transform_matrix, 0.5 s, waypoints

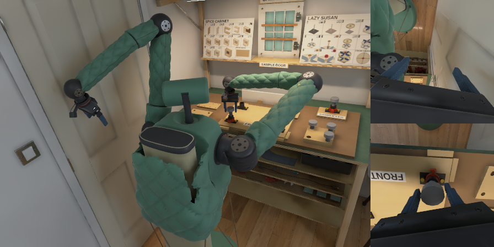R 654 64 125, 0 0 -100, -27 96 0, 60. L -119 426 426, 32 12 -94, 6 99 15, 110. Base. Camera -765 -585 991, 69 51 -51, 52 -84 -14
right matrix: -0.964 -0.266 0.000 0.654 -0.266 0.964 0.000 0.064 0.000 0.000 -1.000 0.125; gripper: 0.060
left matrix: -0.944 0.060 0.324 -0.119 0.104 0.987 0.119 0.426 -0.313 0.146 -0.938 0.426; gripper: 0.110
base: 0.000 0.000 0.000

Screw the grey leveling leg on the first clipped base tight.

right matrix: -0.964 -0.267 0.000 0.654 -0.267 0.964 0.000 0.065 0.000 0.000 -1.000 0.125; gripper: 0.022
left matrix: -0.944 0.060 0.325 -0.119 0.105 0.987 0.122 0.427 -0.313 0.150 -0.938 0.426
base: 0.000 0.000 -0.001
